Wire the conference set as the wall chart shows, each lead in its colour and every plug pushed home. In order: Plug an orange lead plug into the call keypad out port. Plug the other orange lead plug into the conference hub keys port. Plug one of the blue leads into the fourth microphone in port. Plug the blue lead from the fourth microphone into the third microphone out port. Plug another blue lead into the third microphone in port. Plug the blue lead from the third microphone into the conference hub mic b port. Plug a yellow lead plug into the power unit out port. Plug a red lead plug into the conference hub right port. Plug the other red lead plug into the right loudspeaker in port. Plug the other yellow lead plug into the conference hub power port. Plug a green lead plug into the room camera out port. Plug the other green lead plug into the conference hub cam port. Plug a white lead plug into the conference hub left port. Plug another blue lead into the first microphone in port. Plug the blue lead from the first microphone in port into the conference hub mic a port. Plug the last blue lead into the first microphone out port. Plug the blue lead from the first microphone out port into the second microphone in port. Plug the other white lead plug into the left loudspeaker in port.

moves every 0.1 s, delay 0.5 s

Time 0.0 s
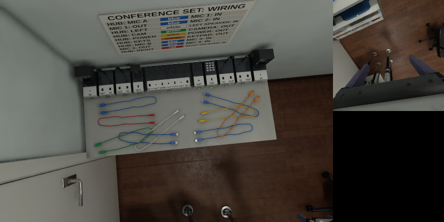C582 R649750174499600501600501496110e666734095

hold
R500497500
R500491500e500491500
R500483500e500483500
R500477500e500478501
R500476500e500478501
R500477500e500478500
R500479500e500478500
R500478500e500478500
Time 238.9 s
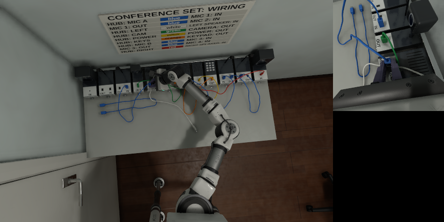C582 R475819329442581496490497599015e568764262

hold
hold
hold
R500500500500500500513
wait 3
R501500500
R503498500
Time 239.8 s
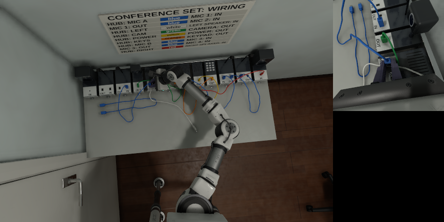C582 R475819329442582497490497599015e568764262

R507494501
R511487501
R514481500
R515477499
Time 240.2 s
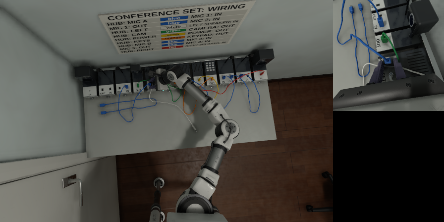C582 R475819329442582497490497599028e568764262

R515474496e514485495
R514470491498502500500
R513471489495506500500
R508476487490512501500
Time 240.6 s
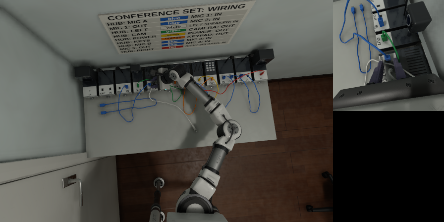C582 R479814329442582497490497599028e571762261

R502483487486517501503
R496487488483520502500e507491496
R491489489482521502500e504489499
R488491489481521502500
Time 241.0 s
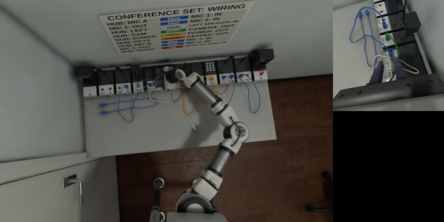C582 R485803327442581497493499600028e576757259

R485492489481521501500
R482493490481521501500
R480494490480521502500
R478495491480521501500e494494505
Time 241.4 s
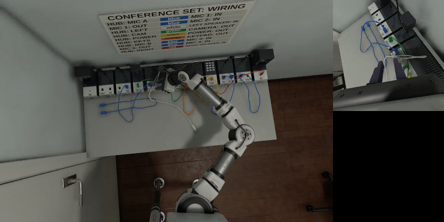C582 R484795321439579495523523595028e581751256

R475496491480521501500e492490507
R473498491480520501500e490492508
R473500491480520501500e491494507
R472500492480520501500
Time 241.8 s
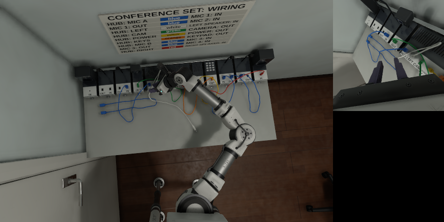C582 R478792317436576493546546576031e580750257

R471501492479520501500
R469502492479519500500
R469505493479519500500
R469506494479519500500e482495510
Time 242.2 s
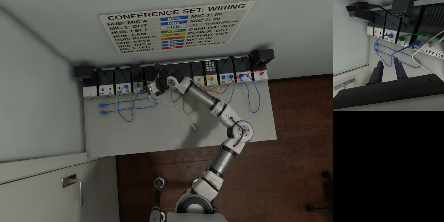C582 R467791313432573491564565541031e577747260

R470507494479519500500e483494509
R470508493479519500500e482497509
R471511494478519500500e482499508
R471511495478518500500e479498509
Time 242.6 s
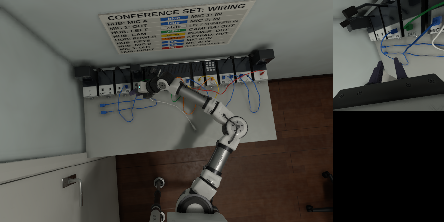C582 R452792310429569489570571494031e569744265

R473514495478518500500
R474516495478517499500
R476516497478517499500
R478519497477517499500
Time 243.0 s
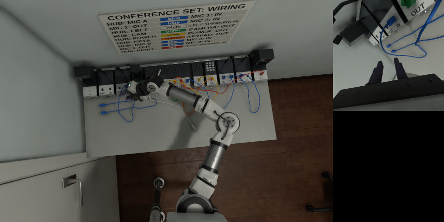C582 R440795307426566488564564457031e563743268

R481521497477517499500
R483523497477516499500e484511503
R486524498480514499500e486511502
R489525498485511500500
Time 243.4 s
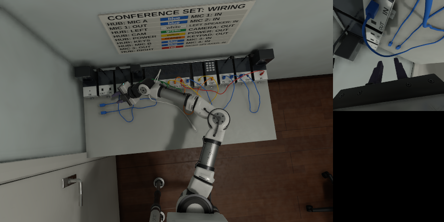C582 R427803305423562486546540421031e552744273

R492523499490507500500
R496515500496504500500
R499509500
R500504500500500500500
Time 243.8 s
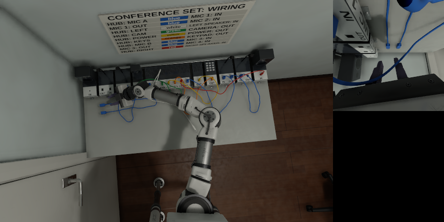C582 R421811304420559485527512405031e546748274

hold
hold
hold
hold
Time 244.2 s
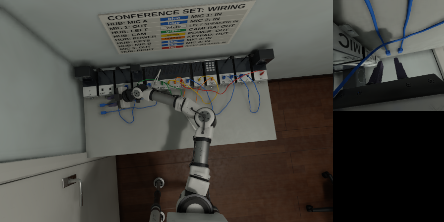C582 R418820303419557485518500402031e542755274

R493501498
R485503497
R476505495500499499500
R473507495
R477512496
R485516498e483508500
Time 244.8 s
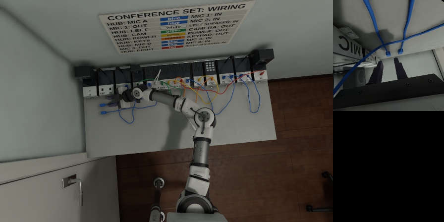C582 R417820303419557485518500402031e541755274

R493514499e489506500
R498509499e497504499
R500504500e500503499
Re499502500
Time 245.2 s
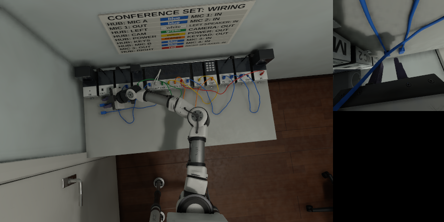C582 R407823301420558484519500402031e531757275

hold
R500500500500500500469
hold
hold
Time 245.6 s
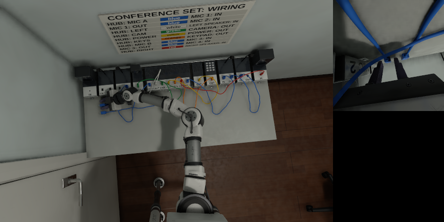C582 R405828301420558484519500402031e529759275

hold
hold
hold
hold
hold
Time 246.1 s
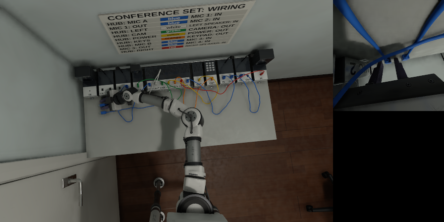C582 R405828301420558485519500402026e529760275

R500495500
R499488500501499500500
R500478500504497500500
R501470501509494500500
R502470502516489501500
R503473503521485501500
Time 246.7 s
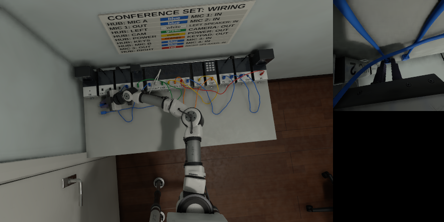C582 R405827301420558485519500402015e529759275

R504476504523483501500
R506479505524482501500e504486501
R507481506524482501500
R508483506523482501500
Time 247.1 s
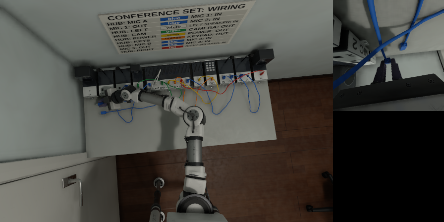C582 R405816301421560485528514405015e531751276

R508486507523482501500
R508488507523481501500
R509489507522481501500e504496500
R511492508522481500500
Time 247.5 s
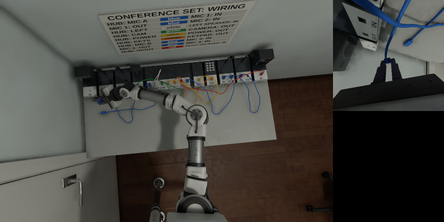C582 R407808303424563487548542423015e532747277

R511493509523481500500
R511495509522480500500
R511496509522480500500
R512498510522480500500e506500499
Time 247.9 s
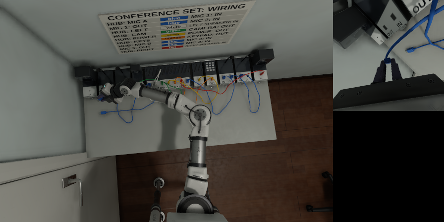C582 R411801307427567488566566463015e536744276

R512499510521480500500
R512500510521479499500
R511502509521479499500
R511503509521479499500
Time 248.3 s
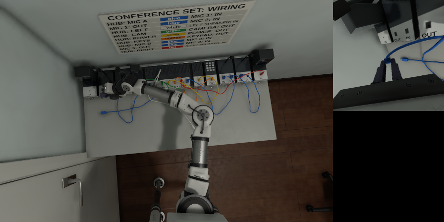C582 R416799311430571490570571507015e538745276

R511504509521478499500e503502499
R511505509520478499500e501500500
R510506509520478499500
R510508509520478498500
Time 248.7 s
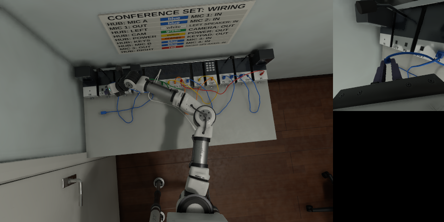C582 R421799315433574492562561550015e540746276

R509508508520478498500
R508509507519478498500
R507510507519478498500e499504500
R506511507518478498500e498503500
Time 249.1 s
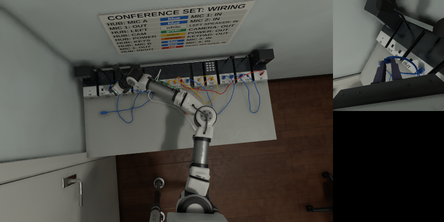C582 R425800318437577493543543579015e540747275

R506513507514483499500e498506500
R505515506509488499500e499506499
R503512505505494499500
R501508502
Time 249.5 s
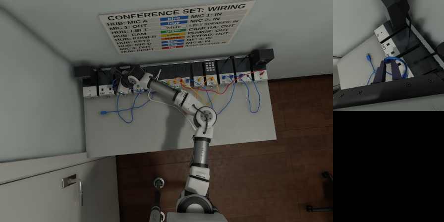C582 R429805322441581496509512599015e540750275

R500504501
hold
hold
hold
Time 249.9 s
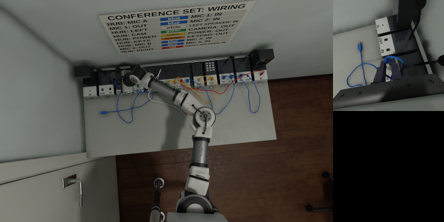C582 R431810324443582497490497599015e540752275

hold
R500503500
R501508501
R501510501
R501509501500500501500
hold
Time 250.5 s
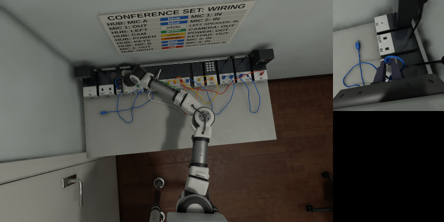C582 R432811325443582497490496599015e539753275

R500502500
hold
hold
hold
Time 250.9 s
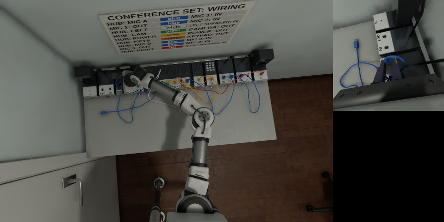C582 R432814325443582497490496599015e539755275

hold
R500501501
R500503501500500499500
R500504501
R500505501
R500506500
R500507500
R500509501
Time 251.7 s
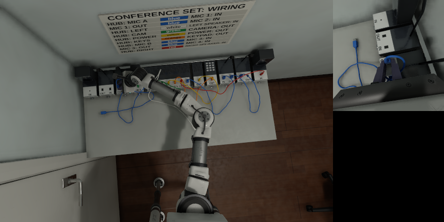C582 R432816325443582497490496599015e539756275

R500510501
R499511501
R499511501
R499513501
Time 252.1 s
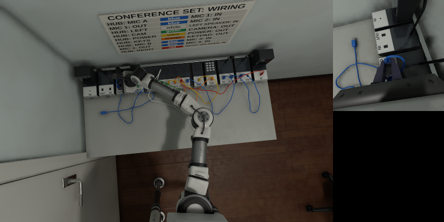C582 R432817325443582497490496599015e539757275

R499515501
R499516501
R499515501
R499517501e496503500
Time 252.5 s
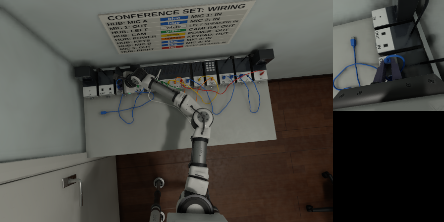C582 R432818325443582497490496599015e539758274

R499520501
R499503501500500499500
hold
hold
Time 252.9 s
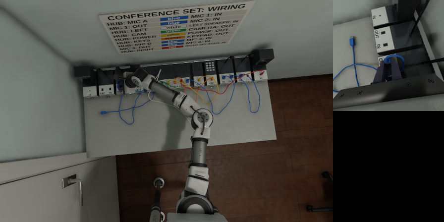C582 R432820325443582497490496599015e538759274

hold
hold
hold
R500501500
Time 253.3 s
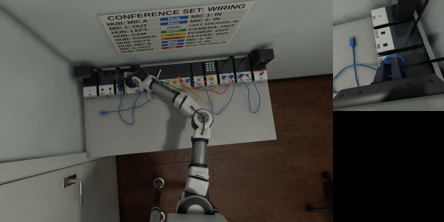C582 R432820325442582497490496599015e539759274

hold
hold
hold
R500500500
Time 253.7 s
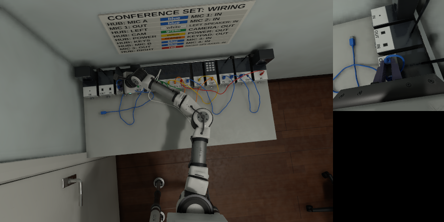C582 R432820325443582497490497599015e538758274

hold
hold
hold
R500500500500500500513
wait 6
R502499500
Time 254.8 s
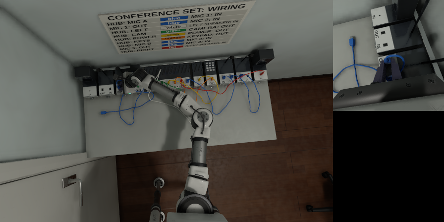C582 R432820325443582497490497599015e539758274

R504497501
R508490501
R512483501
R515478500
R516475498
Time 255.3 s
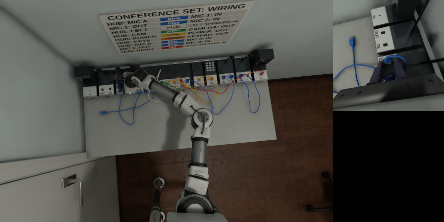C582 R432820325443582497490497599028e539758274

R517471493499501499500e520481498
R516467487497503500500e522479497
R514469481492509501500e525482494
R511476478487516501503
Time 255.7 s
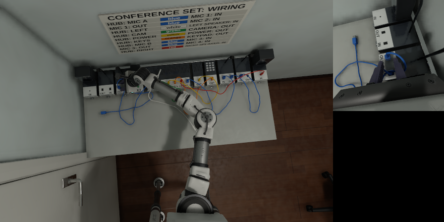C582 R436814325443582497490496599028e542757274

R506483479484520501500
R503488480482522502500
R501492481481522502500e513494495
R499494483481522502500e510493496
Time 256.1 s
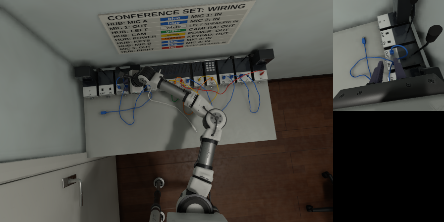C582 R443801321443582497494500600028e551750273

R497497484480522502500e507495497
R496499484480522502500e507497497
R494502486480522501500e505495498
R493503487480522501500
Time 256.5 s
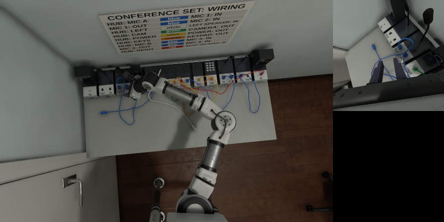C582 R445794311439579495528527592031e561744269

R491504488480522501500
R490507489479521502500
R489509490479521502500
R489511490479521501500e496498502
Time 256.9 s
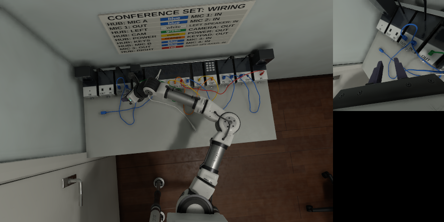C582 R444793305435576494554552566031e563742268

R488511491478520501500e494496503
R488511492478520501500e492500503
R488512494478520501500e493503503
R487514494478520501500
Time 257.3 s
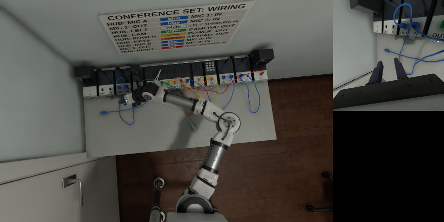C582 R439796300431572492568568526031e563742268

R487515494478520500500
R487514495478519500500
R487514496478519500500
R487515497477519500500
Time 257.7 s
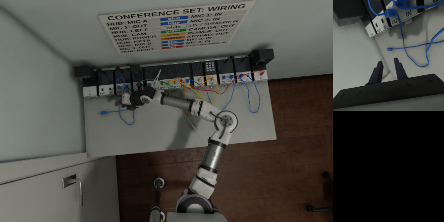C582 R435800297428569491569571487031e561741269

R488514497477518501500e488503504
R489514497477518501500e490504503
R490513498477518500500
R490513498476517500500
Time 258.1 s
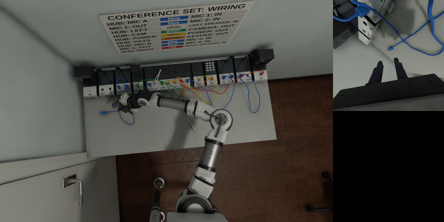C582 R429806294425565490559560445031e557742271

R491514498478516500500
R492513499480514500500
R494509499486510500500
R496507499492505499500
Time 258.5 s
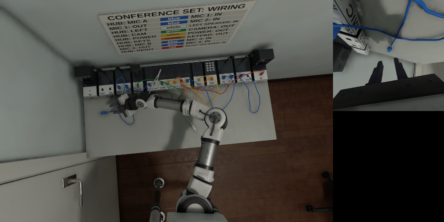C582 R423813293421560489536531412031e551745273

R498504499497502499500
hold
hold
hold
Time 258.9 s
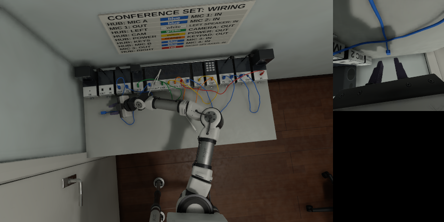C582 R420818292419557488518505402031e548749273

hold
R493501499
R485502498
R477505497
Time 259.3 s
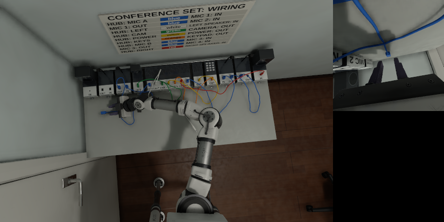C582 R419820292419558488515500401031e547750274

R474507497500501500500
R478512496
R486516498
R493514499
R497509500
